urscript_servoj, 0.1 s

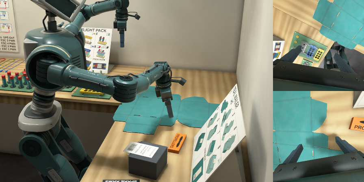R joints 82 23 -88 86 74 -74 65, 541 -44 83, 23 15 -96, 0 -99 -16, 110. L joints 158 77 -132 120 114 -105 41, 323 351 290, 0 0 -100, 0 -100 0, 110. Torso joints 412. Base. Camera 352 -1515 779, 2 92 -38, 100 -3 0
servoj([1.4272, 0.4071, -1.5398, 1.5061, 1.3001, -1.2949, 1.1356]) # right
rq_move(0) # right
servoj([2.7580, 1.3369, -2.2992, 2.0936, 1.9953, -1.8338, 0.7179]) # left
rq_move(0) # left
set_torso([0.412])
set_base([0.000, 0.000, 0.0000])

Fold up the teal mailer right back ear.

servoj([1.4174, 0.4117, -1.5526, 1.4716, 1.3784, -1.3981, 1.2087]) # right
servoj([2.7568, 1.3374, -2.3000, 2.0943, 1.9942, -1.8326, 0.7180]) # left
set_base([0.000, 0.000, -0.0001])
